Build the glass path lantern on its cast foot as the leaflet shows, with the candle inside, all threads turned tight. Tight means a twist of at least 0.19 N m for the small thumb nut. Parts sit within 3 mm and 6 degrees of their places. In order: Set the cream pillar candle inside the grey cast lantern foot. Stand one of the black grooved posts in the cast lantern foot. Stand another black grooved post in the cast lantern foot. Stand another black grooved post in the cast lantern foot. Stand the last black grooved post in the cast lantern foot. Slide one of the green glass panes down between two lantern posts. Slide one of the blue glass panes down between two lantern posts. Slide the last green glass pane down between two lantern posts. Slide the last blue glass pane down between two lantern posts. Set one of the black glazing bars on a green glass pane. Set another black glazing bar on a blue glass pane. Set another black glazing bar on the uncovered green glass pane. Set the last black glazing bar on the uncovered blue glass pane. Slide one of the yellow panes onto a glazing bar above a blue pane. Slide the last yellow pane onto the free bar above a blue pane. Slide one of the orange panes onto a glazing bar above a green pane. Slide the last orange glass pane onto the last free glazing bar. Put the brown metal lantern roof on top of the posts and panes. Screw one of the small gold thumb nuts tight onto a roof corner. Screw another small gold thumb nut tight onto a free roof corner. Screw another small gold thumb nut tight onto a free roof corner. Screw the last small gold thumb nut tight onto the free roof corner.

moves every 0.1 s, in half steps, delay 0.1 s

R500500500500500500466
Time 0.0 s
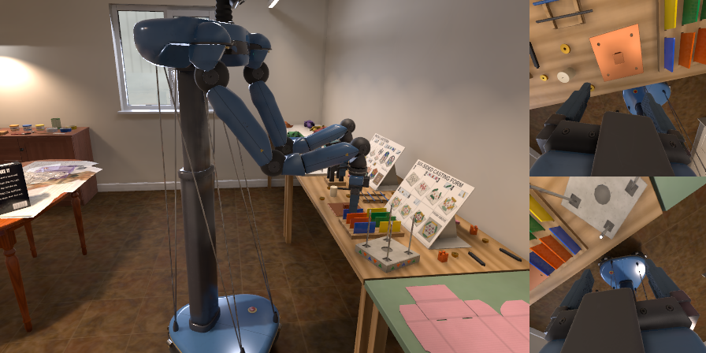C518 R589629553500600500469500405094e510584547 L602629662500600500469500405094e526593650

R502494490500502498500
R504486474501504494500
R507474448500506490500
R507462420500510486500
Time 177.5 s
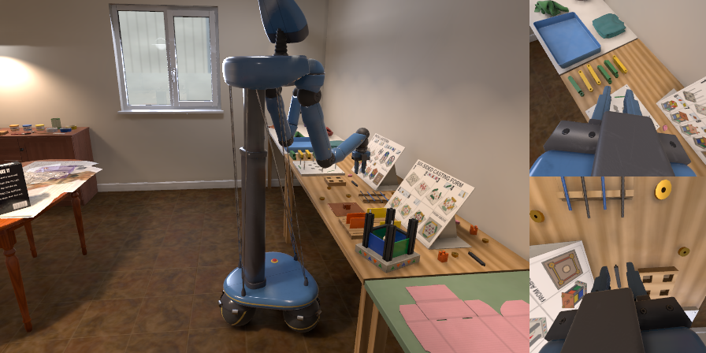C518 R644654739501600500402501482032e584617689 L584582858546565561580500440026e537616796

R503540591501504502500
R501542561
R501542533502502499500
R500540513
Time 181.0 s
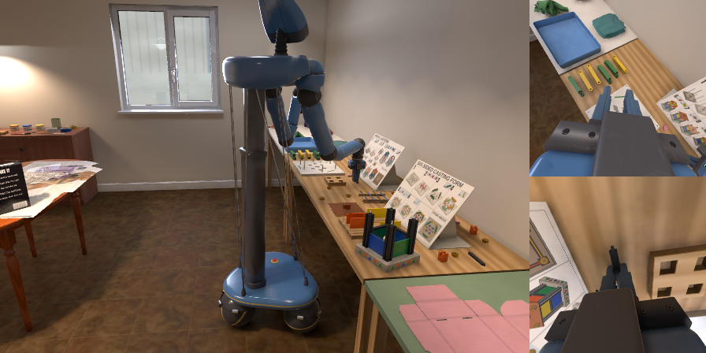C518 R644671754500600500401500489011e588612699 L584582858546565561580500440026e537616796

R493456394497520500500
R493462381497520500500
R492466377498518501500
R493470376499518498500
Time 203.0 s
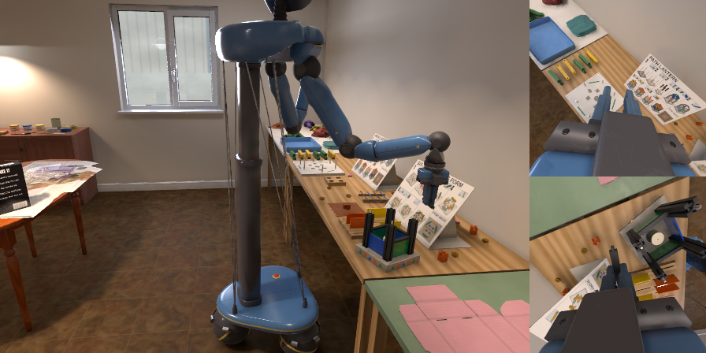C518 R653622546500600500400500504011e589578588 L599552808554565554571500429026e544586750

B496543486
R501502496 B496538488
B496530490
B497522492
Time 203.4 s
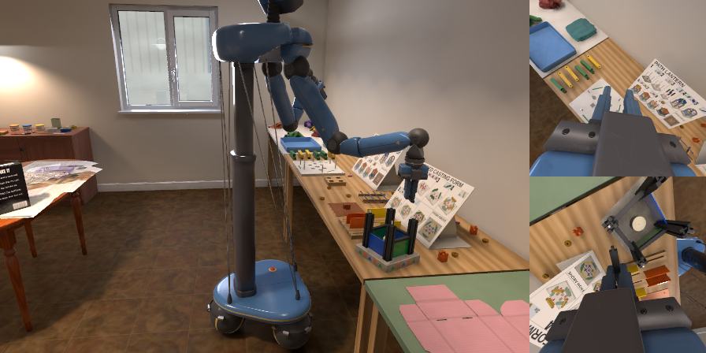C518 R642622557500600500400500508011e579578603 L598552821556565552568500427026e541586767

B498514495
B500506498
hold
hold
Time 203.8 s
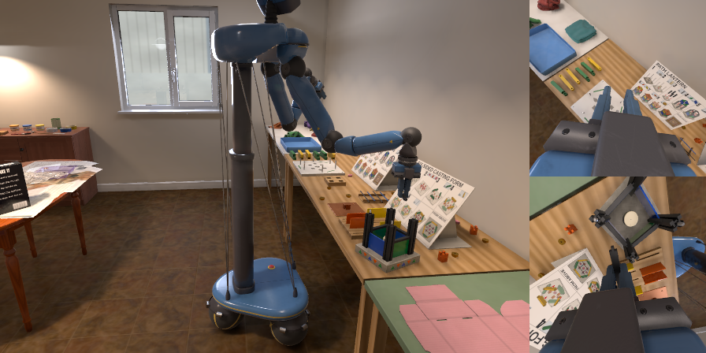C518 R637621561500600500400500509011e575578609 L598552826557565551567500426026e540586773

hold
hold
hold
R487494494498494499500
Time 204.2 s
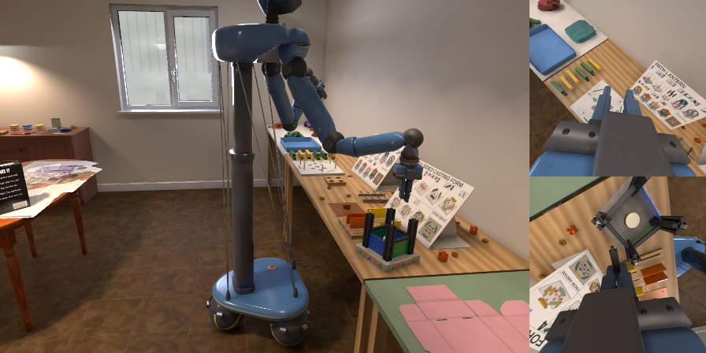C518 R638622560500600500400500509011e575578608 L599552825557565551567500426026e540586773

R474494481497488500500
R454492465497480500500
R439490452497472500500
R424490442494464501500
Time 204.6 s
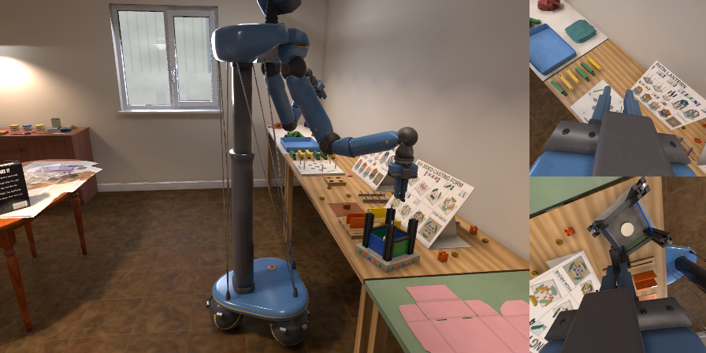C518 R630620555501600498400501497011e572580608 L598552826557565551567500426026e540586773

R418490440493460499500
R427498447493460499500
R442510457494464501500
R463528472494472501500
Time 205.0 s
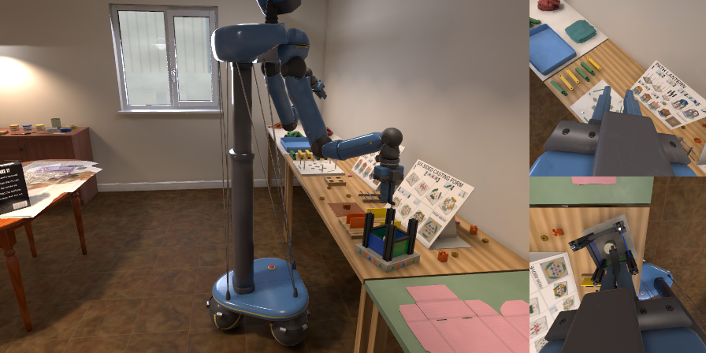C518 R615619544503600494404501471011e564582605 L598552825557565551567500426026e540586773

R483538486496480499500
R495536493497488500500
R498526499
R499514502
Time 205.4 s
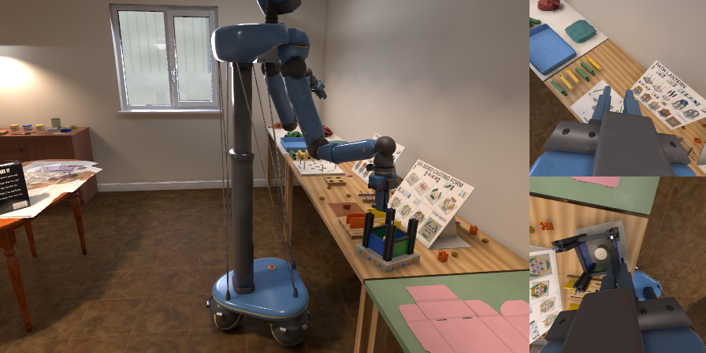C518 R610627540504600492410500455011e560584606 L598552825557565551567500426026e540586773

hold
R500498500
hold
hold
hold
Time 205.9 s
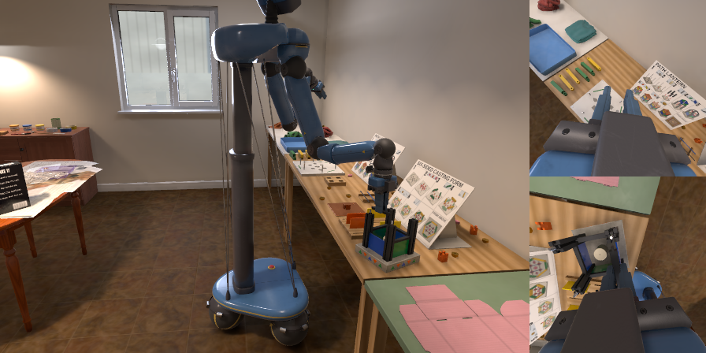C518 R610628540504600492410500456011e560584606 L598552825557565551567500426026e540586773

hold
hold
R500498497
hold
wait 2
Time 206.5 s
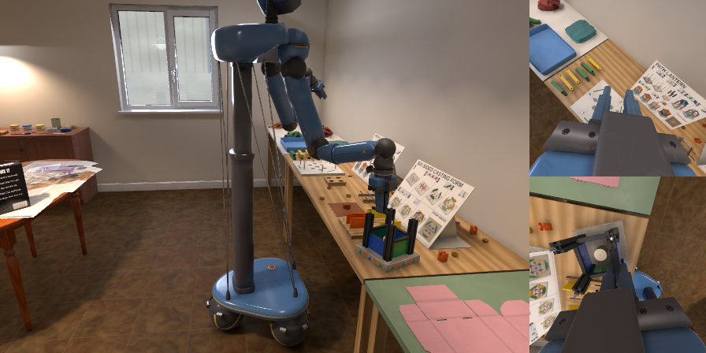C518 R610628539504600492410500456011e560584606 L598552825557565551567500426026e540586773

R501502498
R504504495501502498500
R503510497
R498518499500500500500
R500522500
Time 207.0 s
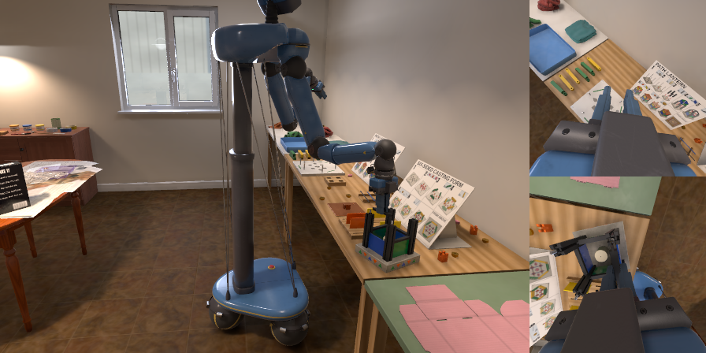C518 R611629539504600493410501456011e560584606 L598552825557565551567500426026e540586773

R500524500
R499520502
R497516503
R497512503
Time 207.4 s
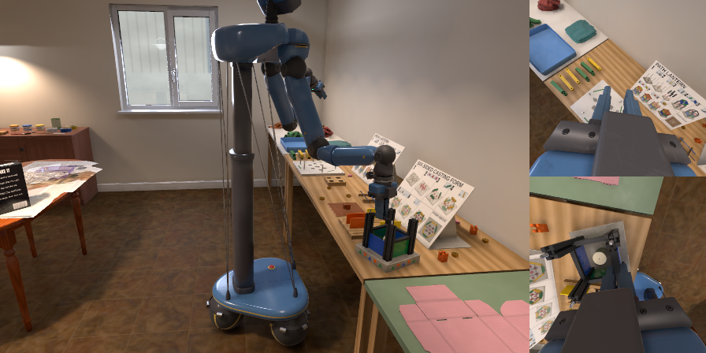C518 R611634539504600492410500456011e560584606 L598552825557565551567500426026e540586773

R499506502502500501500
R499506502507500504500
R500510500509500505500
R501514498509500505500
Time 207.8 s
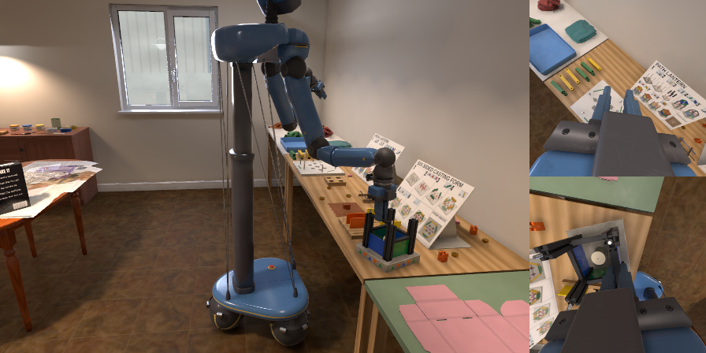C518 R610637539503600495410500456011e560584606 L598552825557565551567500426026e540586773

R501514498507500504500
R500508500
hold
hold
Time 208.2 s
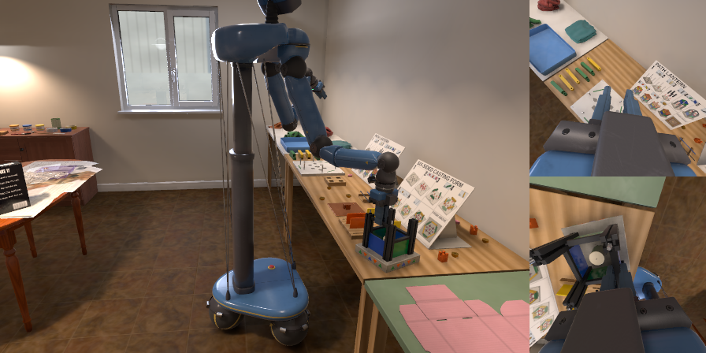C518 R611640539500600500410500456011e562582603 L598552825557565551567500426026e540586773

R500510500
R500526500
R500542500
R501552498
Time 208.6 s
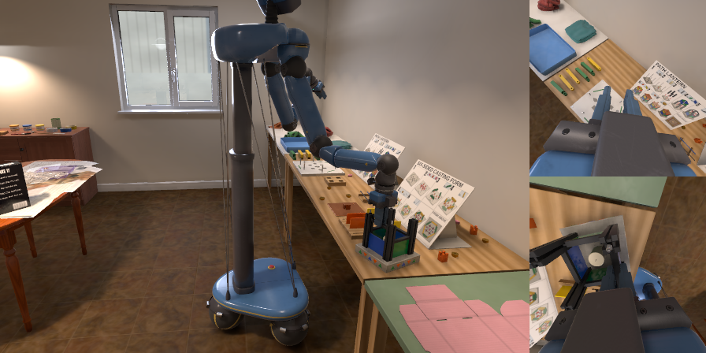C518 R610642539500600500410500456011e562582603 L598552825557565551567500426026e540586773

R501546498
R500534500
R500522500
R500514500
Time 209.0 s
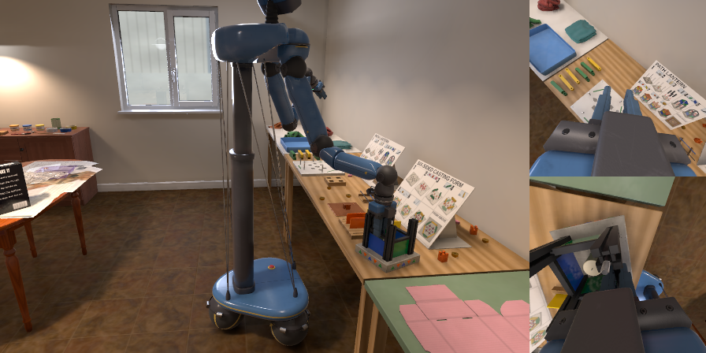C518 R611652539500600500410500456011e563581602 L598552825557565551567500426026e540586773

R500508500
hold
hold
R500502500500500500515
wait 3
